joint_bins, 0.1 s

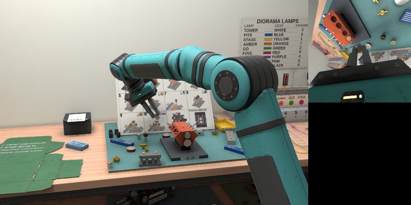R joints -44 22 74 -29 97 45, 690 462 140, 18 -50 -85, 6 86 -50, 15. Camera -433 289 473, 96 15 -24, 15 -99 -1

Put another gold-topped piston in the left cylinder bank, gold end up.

126 126 133 121 131 116 20
